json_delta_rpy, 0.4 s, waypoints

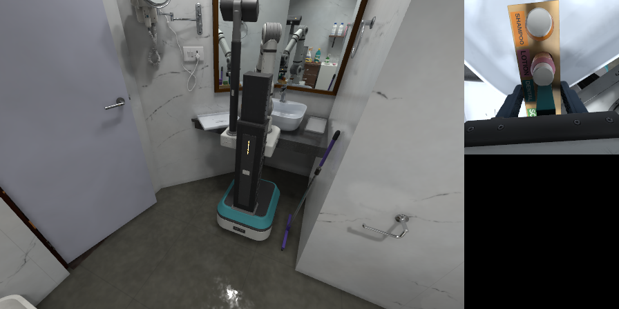R 330 114 925, 0 -1 -100, -59 -80 1, 58. Base. Camera -1141 -257 1434, 77 30 -56, 38 -93 3

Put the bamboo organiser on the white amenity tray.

{"arm": {"position": {"x": -17.7, "y": 153.0, "z": 0.8}, "rotation": {"roll": 0.3, "pitch": -0.1, "yaw": -6.0}, "grip": 0.40}}
